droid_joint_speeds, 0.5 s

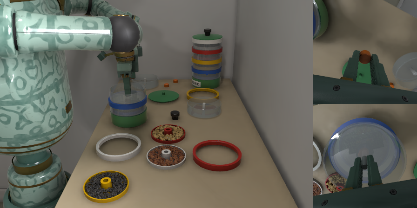R joints 90 -17 -101 83 -126 97 -108, 322 160 934, 1 -1 -100, 0 100 -1, 11. L joints 81 81 -91 132 105 -95 88, 328 339 942, 0 0 -100, -13 99 0, 22. Torso joints 352. Base. Camera 432 -853 1324, -1 92 -40, 100 -1 -4

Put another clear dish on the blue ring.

[-0.01, 0.00, -0.01, -0.01, 0.00, -0.01, 0.00, 0.56, 0.00, 0.00, 0.00, 0.00, 0.00, 0.00, 0.00, 1.00, 0.000, 0.000, 0.000, 0.000]
